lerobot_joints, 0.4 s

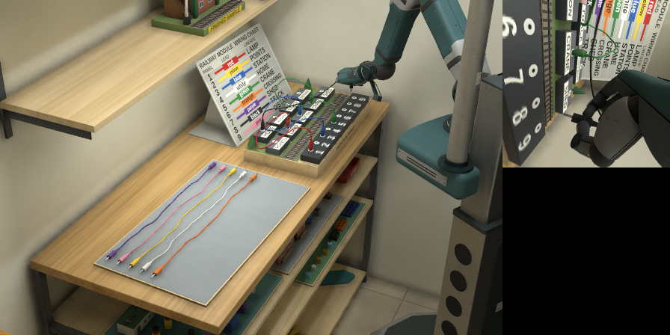R joints 5 39 122 -43 -66, 640 -74 958, 53 -60 -60, 74 67 0, 1, tips 18 34 106, 19 56 108, 6 45 63. Torso joints 697. Base. Camera -1200 1541 2102, 71 -47 -52, -55 -84 0
{"j1.pos": 4.9, "j2.pos": 39.2, "j3.pos": 122.1, "j4.pos": -42.5, "j5.pos": -65.8, "grip.pos": 1, "thumb_x.pos": 18.0, "thumb_y.pos": 34.4, "thumb_z.pos": 106.2, "index_x.pos": 18.6, "index_y.pos": 55.7, "index_z.pos": 107.5, "middle_x.pos": 6.4, "middle_y.pos": 44.7, "middle_z.pos": 63.0, "t1.pos": 697.2, "forward.pos": 0.0, "left.pos": 0.0, "turn_left.pos": 0.0}

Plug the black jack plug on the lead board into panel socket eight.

{"j1.pos": 5.1, "j2.pos": 43.2, "j3.pos": 121.0, "j4.pos": -45.4, "j5.pos": -65.9, "grip.pos": 0, "thumb_x.pos": 18.3, "thumb_y.pos": 40.7, "thumb_z.pos": 103.1, "index_x.pos": 19.8, "index_y.pos": 49.4, "index_z.pos": 103.9, "middle_x.pos": 6.4, "middle_y.pos": 44.7, "middle_z.pos": 63.3, "t1.pos": 697.2, "forward.pos": 0.0, "left.pos": 0.0, "turn_left.pos": 0.0}
